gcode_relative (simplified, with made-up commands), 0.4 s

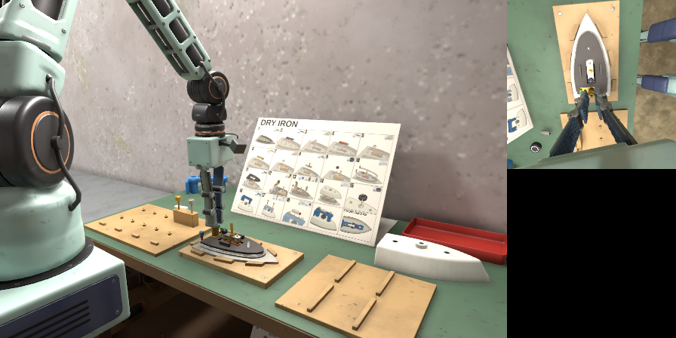R 417 65 920, 0 0 -100, -97 -23 0, 15. Base. Camera -108 -480 1204, 75 62 -23, 63 -78 -2

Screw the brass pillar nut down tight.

G91 G1 X-0.3 Y-0.4 Z-0.3 A-0.2 B-0.1 C50.4 S14.6
